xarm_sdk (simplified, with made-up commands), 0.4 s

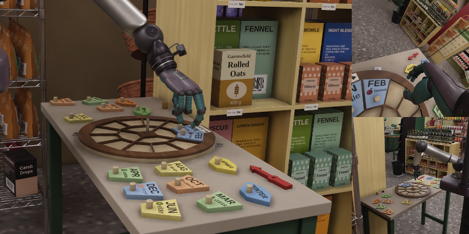R 583 -93 86, 4 -6 -100, 44 -90 7, 31, tips 15 24 124, 23 70 125, 7 70 125, -10 40 65, -21 39 59. Base. Camera 1 -1224 437, 42 87 -26, 90 -42 5
arm.set_servo_cartesian([582.8, -92.9, 86.2, 176.1, -0.8, 26.0])
arm.set_gripper_position(275)
arm.move_thumb(15.3, 24.0, 124.0)
arm.move_index(23.4, 70.1, 125.4)
arm.move_middle(6.6, 69.9, 125.1)
arm.move_ring(-9.9, 40.2, 65.0)
arm.move_little(-21.3, 39.1, 59.0)
base.move(0.0, 0.0, 0.0)

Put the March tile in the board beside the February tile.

arm.set_servo_cartesian([539.4, -222.0, 87.5, 177.5, -0.6, 32.9])
arm.set_gripper_position(279)
arm.move_thumb(15.4, 24.2, 124.5)
arm.move_index(23.8, 70.7, 125.4)
arm.move_middle(6.6, 70.2, 125.1)
arm.move_ring(-9.9, 40.6, 65.6)
arm.move_little(-21.0, 39.1, 59.2)
base.move(0.0, 0.2, 0.0)
